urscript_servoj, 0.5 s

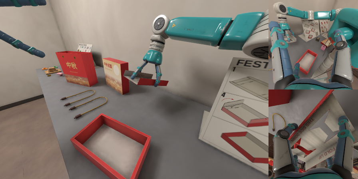R joints 66 27 -47 61 -100 93 14, 545 -124 152, -13 27 -95, -89 -45 -1, 105, tips 0 -59 123, 82 0 118, 0 59 124, -83 0 118. L joints 35 49 -13 101 -49 83 -87, 396 183 347, -24 -94 -24, -53 -8 85, 126, tips 0 73 123, 95 0 110, 0 -73 123, -96 0 109. Torso joints 557. Base. Head -8 29. Camera 166 -13 317, 86 -12 -49, -14 -99 0
servoj([1.1532, 0.4716, -0.8213, 1.0725, -1.7451, 1.6266, 0.2394]) # right
rq_move(43) # right
set_thumb([0.000, -0.059, 0.123]) # right
set_index([0.082, 0.000, 0.118]) # right
set_middle([0.000, 0.059, 0.124]) # right
set_ring([-0.083, 0.000, 0.118]) # right
servoj([0.6163, 0.8626, -0.2197, 1.7680, -0.8507, 1.4417, -1.5216]) # left
rq_move(0) # left
set_thumb([0.000, 0.073, 0.123]) # left
set_index([0.095, 0.000, 0.110]) # left
set_middle([0.000, -0.073, 0.123]) # left
set_ring([-0.096, 0.000, 0.109]) # left
set_torso([0.557])
set_base([0.000, 0.000, 0.0000])
set_head([-0.1379, 0.5114])

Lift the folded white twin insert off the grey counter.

servoj([1.1660, 0.3120, -0.5947, 0.8294, -1.4181, 1.6185, 0.1505]) # right
rq_move(78) # right
set_thumb([0.000, -0.050, 0.124]) # right
set_index([0.083, 0.000, 0.118]) # right
set_middle([0.000, 0.045, 0.124]) # right
servoj([0.4047, 0.8620, -0.2378, 1.7830, -0.6771, 1.3202, -1.2245]) # left
set_index([0.097, 0.000, 0.108]) # left
set_ring([-0.097, 0.000, 0.108]) # left
set_base([0.000, 0.000, 0.0003])
